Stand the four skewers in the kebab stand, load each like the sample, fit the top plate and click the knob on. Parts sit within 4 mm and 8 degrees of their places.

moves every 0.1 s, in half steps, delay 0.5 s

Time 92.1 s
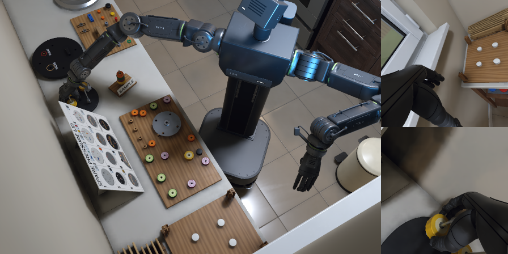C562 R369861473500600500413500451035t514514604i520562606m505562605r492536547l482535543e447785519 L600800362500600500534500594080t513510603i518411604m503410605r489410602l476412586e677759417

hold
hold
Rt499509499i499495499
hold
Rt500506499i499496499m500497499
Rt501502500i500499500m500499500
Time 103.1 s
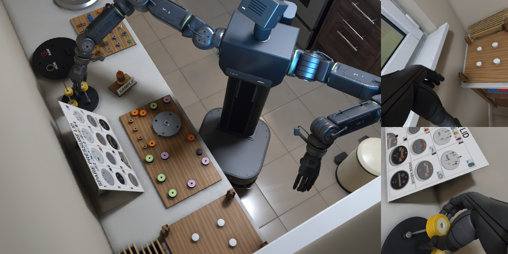C562 R386838481487599505465500406035t513516605i520563605m506563605r492535548l482535543e456766538 L600800362500600500534500594080t513510603i518411604m503410605r489410602l476412586e677758417

R502600500
R502596502
R502578500
R502550502i499496500m500493498r500501499
hold
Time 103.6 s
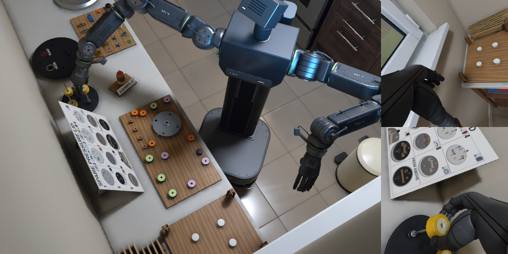C562 R386846481487599505465500406035t512516605i520563605m506563605r492535548l482535543e454769536 L600800362500600500534500594080t513510603i518411604m503410605r489410602l476412586e677758417

hold
hold
hold
hold
Rt500506499i500497500m500497499
